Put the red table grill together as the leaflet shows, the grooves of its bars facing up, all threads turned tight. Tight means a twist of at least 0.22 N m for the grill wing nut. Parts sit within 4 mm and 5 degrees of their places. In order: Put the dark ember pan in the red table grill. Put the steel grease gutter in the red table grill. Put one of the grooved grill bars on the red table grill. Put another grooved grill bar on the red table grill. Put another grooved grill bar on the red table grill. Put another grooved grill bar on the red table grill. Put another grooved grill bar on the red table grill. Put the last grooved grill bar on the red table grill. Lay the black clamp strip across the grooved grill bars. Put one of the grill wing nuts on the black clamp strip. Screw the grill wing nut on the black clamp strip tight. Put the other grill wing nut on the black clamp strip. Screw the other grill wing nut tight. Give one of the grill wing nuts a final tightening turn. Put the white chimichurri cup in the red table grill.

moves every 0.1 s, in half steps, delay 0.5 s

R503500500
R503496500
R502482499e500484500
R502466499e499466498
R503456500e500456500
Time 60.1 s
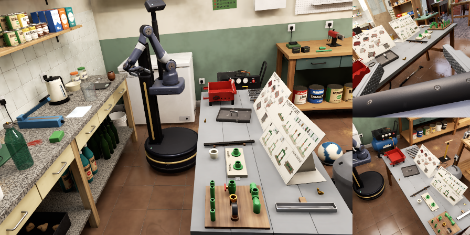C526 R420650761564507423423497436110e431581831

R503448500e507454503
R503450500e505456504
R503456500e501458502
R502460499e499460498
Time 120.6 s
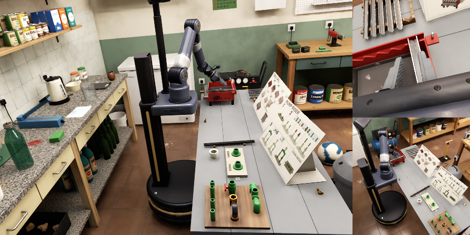C526 R584688757574567492488501401029e524569738

R608526499500500497500
R606530498
R606534498500502497500
R603536500
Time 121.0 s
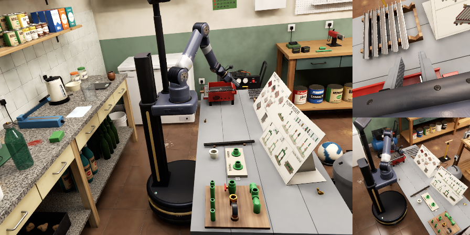C526 R609691757574566491487500401029e538577736

R603538500
R598538499
R580536499500500497500
R559528500
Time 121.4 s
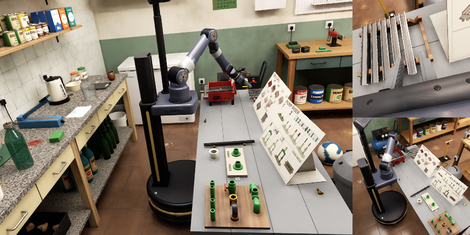C526 R633697756575566490487500401029e551588734

R532514500
R508502501
hold
hold
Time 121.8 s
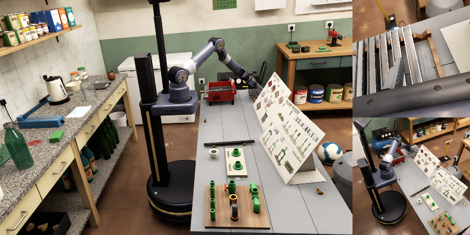C526 R655705756575565489486500401029e562605733

hold
hold
hold
R496498498
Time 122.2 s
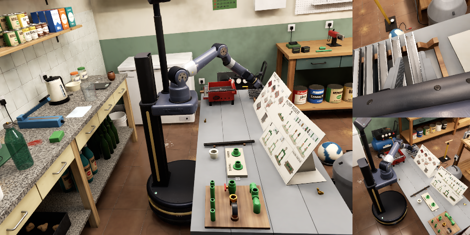C526 R664709756576564489486500401029e566613732

hold
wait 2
R497508500
R494518499
R494528499503502500500
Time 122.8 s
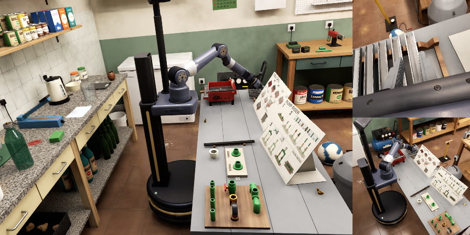C526 R663709756576564489486500401029e565613732

R496530498
R498532497
R499528498
R499524498
R500516500
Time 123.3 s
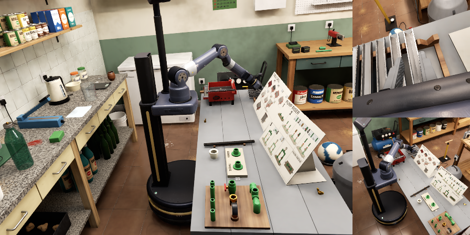C526 R663712756576564489485500401029e566615733

R499510498
hold
hold
R499498498502500499471
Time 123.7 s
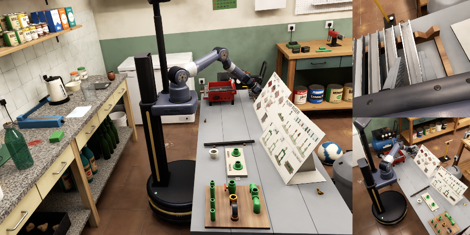C526 R663719756576565489485501401029e567620733

hold
hold
hold
hold
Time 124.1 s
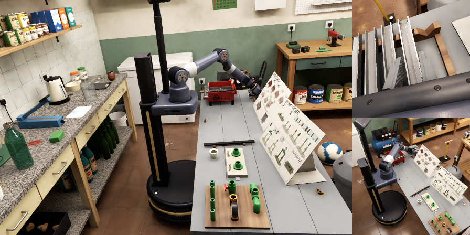C526 R663721756576564489485501401029e567623733

hold
R498488501
R498478501
R499464498
R496452498
R487438499
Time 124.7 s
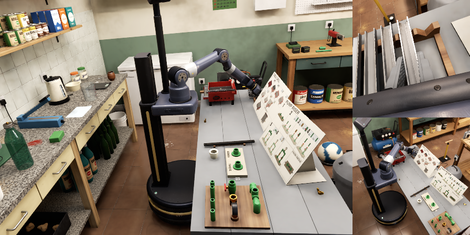C526 R663721756576564489485502401024e567623733

R476428500
R458424503
R442420505498498501500
R429420507
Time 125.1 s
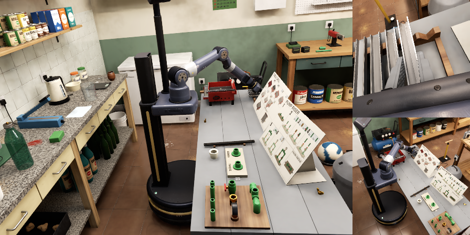C526 R663716756576564490485502401024e567620733

R423424506
R417432508
R411438507500500500500
R405448509500498500500
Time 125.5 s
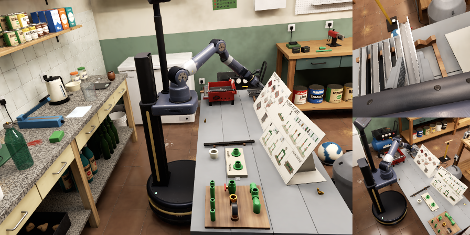C526 R657701757576564490485502401024e562606732

R400456508
R398466509
R395476508498500501500
R394488510498498501500
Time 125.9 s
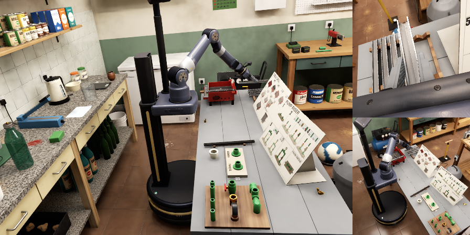C526 R640686759576564490486501401024e551587732

R394500510
R394516510
R398528509
R404540507500498500500
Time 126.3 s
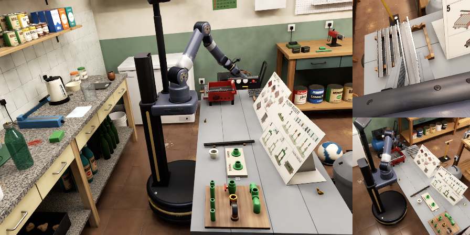C526 R619677761576564491487501401024e538574731

R413550506
R429548504
R448538503498500501500
R473520500
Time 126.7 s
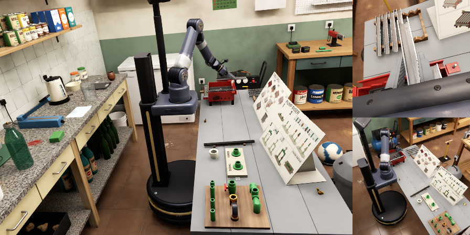C526 R596679763576564491488501401024e526568734

hold
hold
hold
hold
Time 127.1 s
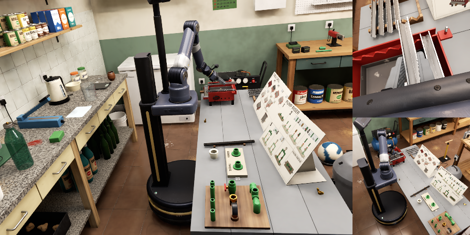C526 R579689765576564492489501401024e520571743

hold
hold
R500500497
hold
hold
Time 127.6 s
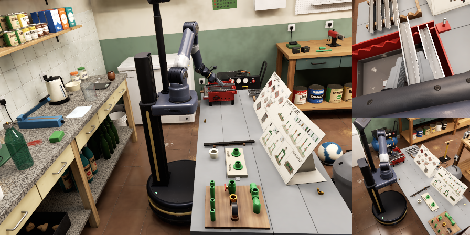C526 R577691765576565491489500401024e519573745

hold
R499508498
R496518498503500500500
R496526498
R499528498
R500528497
R499522498
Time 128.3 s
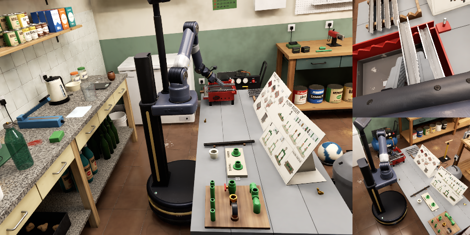C526 R577691765576565492489500401024e519573745

R499510498
hold
R499498498
hold
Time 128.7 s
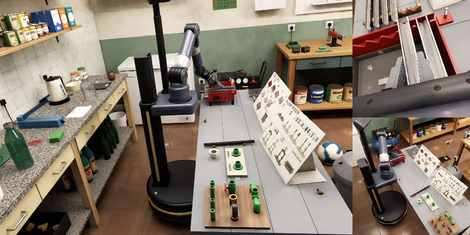C526 R577697765576565492489501401024e521577749

R499500498500500500510
R499500498500500500505
hold
R499498496
hold
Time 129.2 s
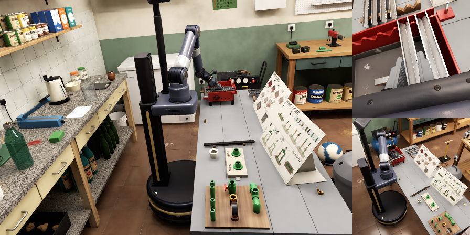C526 R577700765576565492489501401024e522580751

hold
hold
R499492498
R497482500
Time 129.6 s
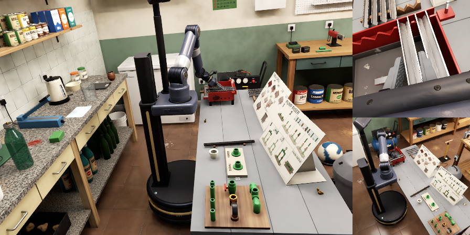C526 R577700765576565492489501401029e522580751

R494472499
R494462499
R500458500
R513456501
R544468500
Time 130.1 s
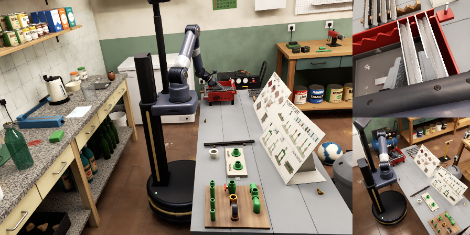C526 R577699765576565492489501401029e522579750

R576482500
R598498499
R608506499500502500500
R610512500
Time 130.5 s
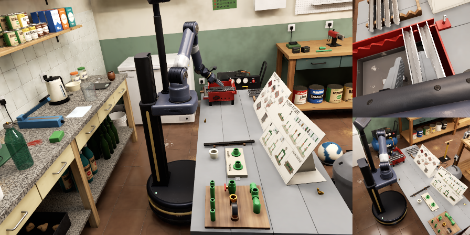C526 R577690765576565492489501401029e519574746

R610516500
R610520500
R609524501500502497500
R606526500
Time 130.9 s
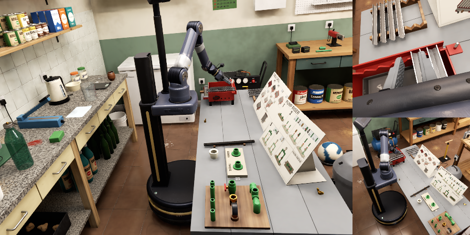C526 R594688765576565492488501401029e526573741

R608530499500502500500
R605534499
R603536500
R603540500500500497500
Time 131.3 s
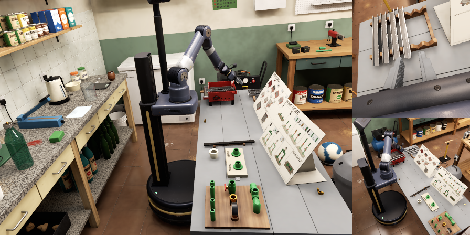C526 R618692765575565491487500401029e539581739

R596542500
R577538501
R559530500500500500500
R530516501
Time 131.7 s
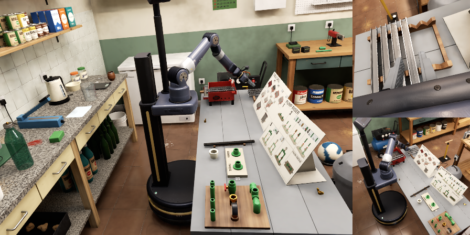C526 R642699765575565489486500401029e552594738

R507504500
hold
hold
hold
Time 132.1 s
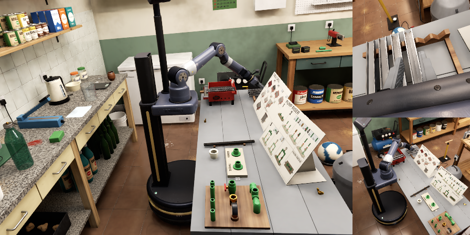C526 R661707765576564489485500401029e562612737

hold
R497498500
hold
R497498500
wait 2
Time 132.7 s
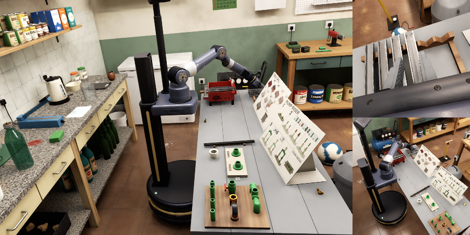C526 R664709766576565489486500401029e564617737

R497508500
R499518498502500499500
R499528498
R500532497
R500532497
R500530497
R500524497
R499520498
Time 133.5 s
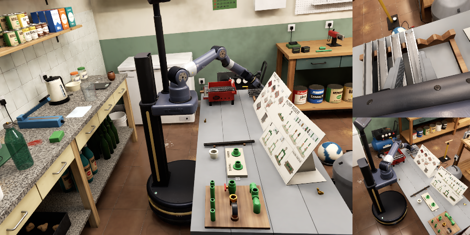C526 R664711766576564489486500401029e564619737

R499508498
hold
hold
R497496500500500500471
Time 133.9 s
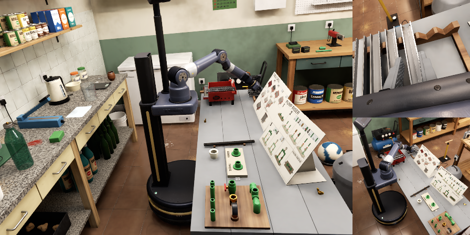C526 R664718765576564489485501401029e565625737

hold
hold
hold
hold
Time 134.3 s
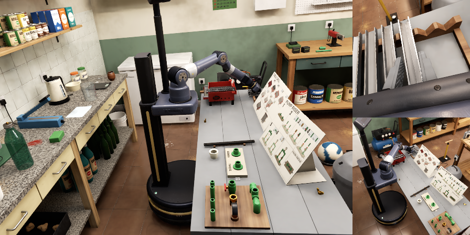C526 R664721765576564489485501401029e566628737

hold
R498490501
R498478501
R499462498
R498452497
R489438498
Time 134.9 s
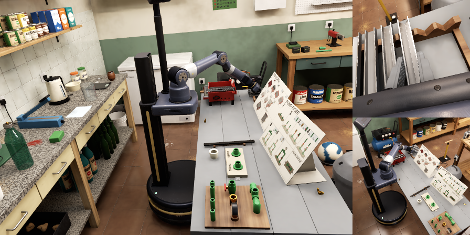C526 R664721765576564489485500401024e566628738

R476430500
R458422503
R442420505
R429422507
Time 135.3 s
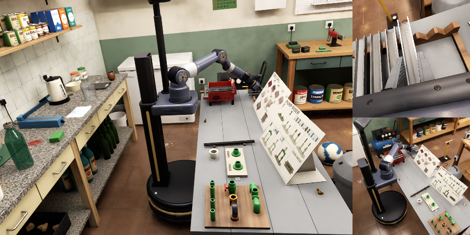C526 R664716766576564489486501401024e565625737

R421426507
R416432506500498500500
R411436507
R405446509
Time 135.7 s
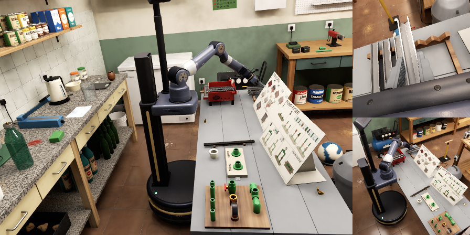C526 R658701766576564489486501401024e561610737

R401456509
R397468507
R395476508498498501500
R395488508
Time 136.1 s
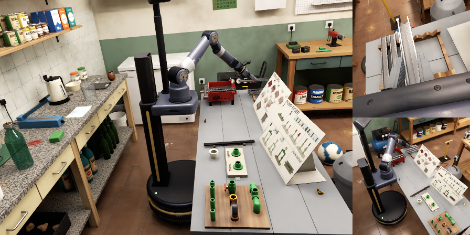C526 R641686768576564490487501401024e551591737

R394500510
R395516508
R398528509500498500500
R404542507
